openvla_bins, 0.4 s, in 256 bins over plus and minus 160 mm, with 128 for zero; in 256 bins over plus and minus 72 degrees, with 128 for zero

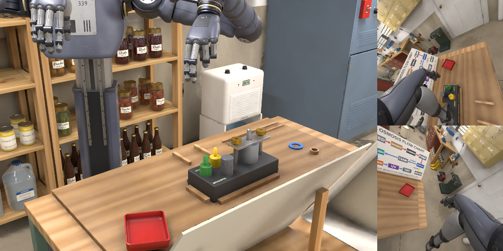R -291 -193 998, 0 92 40, 4 40 -92, 96, tips 15 -12 123, 21 106 124, 4 106 125, -13 107 122, -28 104 102. L 25 -140 1093, 5 91 40, 33 -40 86, 96, tips 15 12 123, 23 -106 124, 6 -106 125, -10 -40 66, -21 -39 60. Base. Camera 1445, 0 -92 -40

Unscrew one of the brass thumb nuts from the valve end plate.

128 128 128 128 128 128 255 128 128 128 128 128 128 128 128 128 128 128 128 128 128 128 131 130 116 129 136 126 255 128 128 128 128 128 128 128 128 128 128 128 128 128 128 128 128 128 128
